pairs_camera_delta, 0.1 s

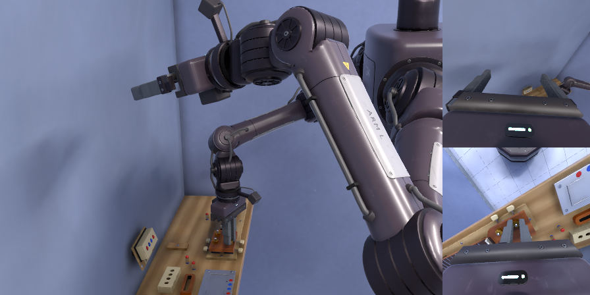R 23 253 1448, 3 95 32, -54 28 -79, 13. L -86 -102 841, -70 10 71, 65 -30 69, 110. Base. Camera 1592, -3 -95 -31

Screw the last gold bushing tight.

R: position x=+0 y=+1 z=-1 rotation rx=+0.1 ry=+3.1 rz=+0.9 grip=+11 | L: position x=+0 y=+0 z=+0 rotation rx=+0.0 ry=+0.0 rz=+0.1 | base forward=+0 left=+0 turn_left=+0.0
